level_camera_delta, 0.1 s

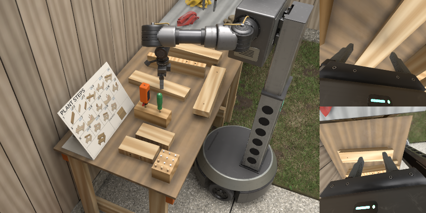R 303 1026 1917, 0 100 0, 96 0 -28, 55. L 15 1236 1479, 0 100 0, 7 0 100, 107. Base. Camera 1338, 0 70 72, 100 0 0

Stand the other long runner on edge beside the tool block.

R500500500 L517517514500529500500 B500500500
